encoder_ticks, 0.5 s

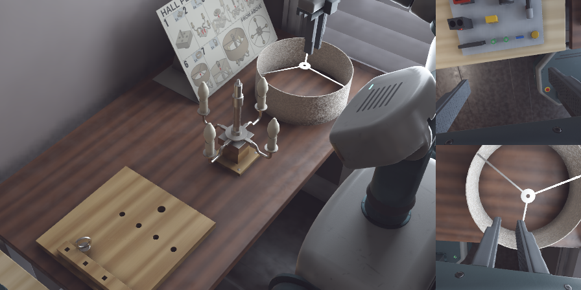R joints 106 80 -96 91 -86 99 16, 506 -623 214, 0 2 -100, -9 -100 -2, 25. L joints 8 116 8 117 121 -92 28, 387 487 359, 0 0 -100, 0 -100 0, 128. Torso joints 638. Base. Camera -60 542 1127, 42 -56 -71, -79 -61 0
3253,2960,951,3079,1067,3176,2230,25,2139,3370,2143,3384,3422,1003,2369,128,638,0,0,2048

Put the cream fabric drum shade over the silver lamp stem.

3184,2958,934,3005,1040,3094,2148,25,2139,3370,2143,3385,3422,1002,2369,128,639,0,0,2048
